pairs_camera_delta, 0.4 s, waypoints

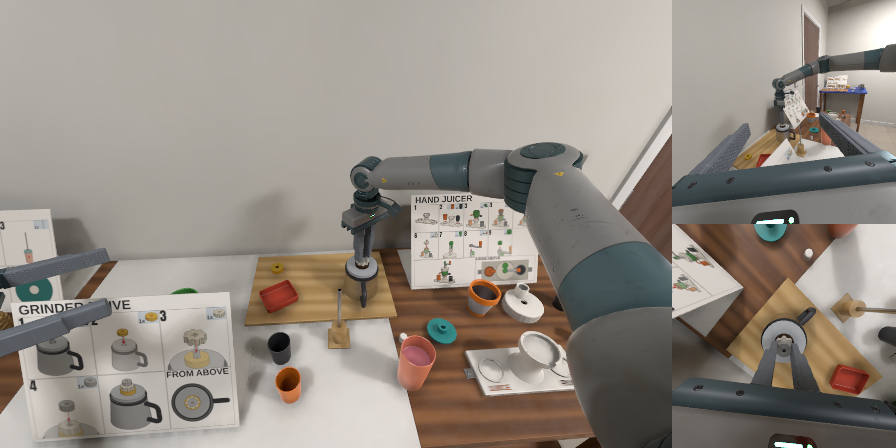R 78 89 845, 0 80 59, -78 37 -50, 24. L -355 84 432, 82 -26 51, 57 43 -70, 128. Base. Camera 726, 0 -80 -59

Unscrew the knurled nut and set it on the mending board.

R: position x=+0 y=+0 z=+0 rotation rx=-0.2 ry=+18.8 rz=+13.8 grip=+11 | L: position x=+0 y=+0 z=+0 | base forward=+0 left=+0 turn_left=+0.0
